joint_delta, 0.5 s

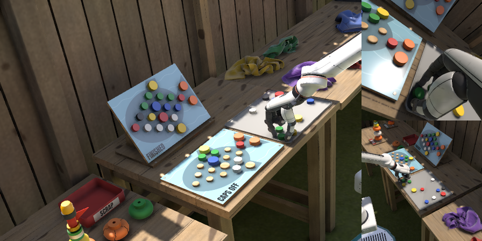R joints -32 -8 135 -46 26 50, 480 219 845, 1 0 -100, 99 14 1, 20, tips 21 37 176, 22 97 178, 9 61 105, -14 57 94, -30 56 84. Torso joints 374. Base. Camera -575 1289 1764, 75 -46 -47, -58 -80 -16

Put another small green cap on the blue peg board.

R501498502499500500494t500505500i500496500m500500500r500500500l500500499 B500500500
